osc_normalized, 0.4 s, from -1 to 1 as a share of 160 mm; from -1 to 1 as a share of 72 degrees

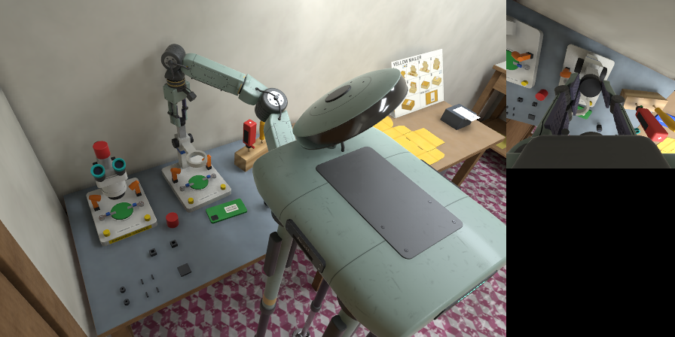R 769 158 269, 0 0 -100, 40 -92 0, 36. Base. Camera -263 492 1036, 60 -40 -69, -50 -86 6

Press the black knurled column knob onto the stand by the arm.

[0.019, 0.027, 0.000, 0.000, 0.000, 0.000, 1.00, 0.000, 0.000, 0.000]
